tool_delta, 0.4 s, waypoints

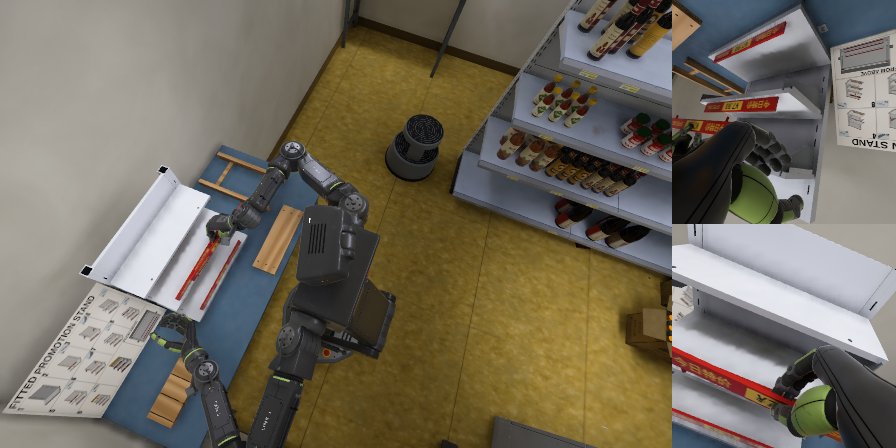R -351 1081 395, -21 95 -24, -91 -9 41, 1, tips 15 40 124, 24 56 125, 6 55 126, -10 43 55, -22 41 50. L -467 1038 80, -93 -19 33, -9 -72 -69, 36, tips 15 -21 124, 21 -72 125, 4 -72 125, -12 -73 121, -27 -74 109. Base. Camera 1394, 7 91 40, 100 -8 0

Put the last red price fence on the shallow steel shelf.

R565556446502501499499t502520492i498490496m499489495r500499500l501499501 L499500500500499500501t500500500i500500500m500500500r500500500l500501500 B500500500
